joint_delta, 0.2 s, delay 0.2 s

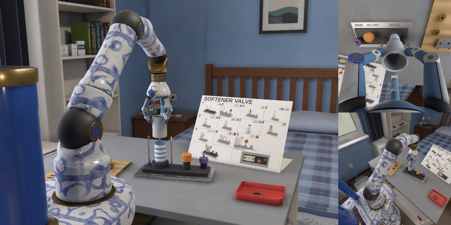R joints 6 35 17 78 -10 68 -58, 591 45 221, 0 0 -100, 35 94 0, 50, tips 0 -33 146, 29 17 146, -28 16 146. Torso joints 564. Base. Camera -643 -573 510, 89 42 -19, 42 -91 -2

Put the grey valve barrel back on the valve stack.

R499516496528495456505485t500512496i485491494m515491495
